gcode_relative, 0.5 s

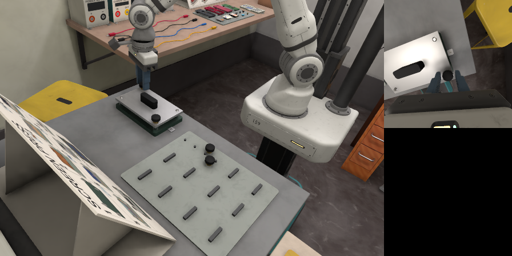R 402 -374 61, 0 0 -100, -28 -96 0, 35. Camera 943 222 544, -63 -44 -63, -64 76 11

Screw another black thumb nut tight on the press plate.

G91 G1 X0.1 Y0.3 Z12.5 A0.0 B0.0 C0.0 S34.9
